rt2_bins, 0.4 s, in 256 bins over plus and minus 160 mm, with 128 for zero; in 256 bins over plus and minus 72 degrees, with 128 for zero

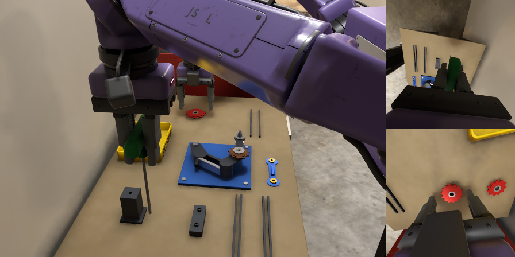R 450 -331 36, 0 0 -100, 98 -18 0, 76. L 543 192 232, 0 0 -100, 98 -18 0, 21. Base. Camera 479 593 506, -2 -86 -51, -100 4 -3

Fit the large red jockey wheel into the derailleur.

0 129 128 129 128 128 128 49 128 128 128 128 128 128 255 128 128 128
